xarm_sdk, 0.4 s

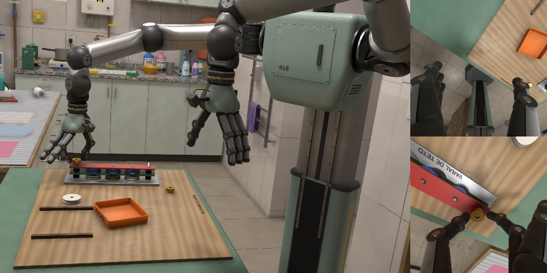R 564 -504 88, 1 -1 -100, 100 5 0, 30, tips 0 -25 145, 23 103 129, 0 23 146, -23 102 130. L 542 63 262, 0 0 -100, 0 -100 0, 126, tips 0 76 145, 23 -74 147, 0 -74 147, -23 -74 147. Base. Camera 1247 709 527, -70 -67 -24, -71 70 9
right.set_servo_cartesian([564.1, -504.1, 87.6, 179.7, 0.5, 92.9])
right.set_gripper_position(204)
right.move_thumb(0.0, -25.2, 144.6)
right.move_index(23.0, 102.7, 129.2)
right.move_middle(0.0, 22.7, 146.3)
right.move_ring(-23.0, 101.7, 130.0)
left.set_servo_cartesian([541.7, 63.0, 262.2, -179.9, 0.1, 0.0])
left.set_gripper_position(850)
left.move_thumb(0.0, 75.7, 144.9)
left.move_index(23.0, -74.1, 146.5)
left.move_middle(0.0, -74.1, 146.5)
left.move_ring(-23.0, -74.1, 146.5)
base.move(0.0, 0.0, 0.0)

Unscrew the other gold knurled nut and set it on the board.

right.set_servo_cartesian([563.1, -504.4, 87.6, 179.8, 0.4, 70.8])
right.set_gripper_position(202)
right.move_thumb(0.0, -24.7, 144.4)
right.move_index(23.0, 102.6, 129.3)
right.move_middle(0.0, 22.5, 146.5)
right.move_ring(-23.0, 103.1, 129.0)
left.set_servo_cartesian([541.6, 62.8, 262.6, -179.9, 0.1, 0.0])
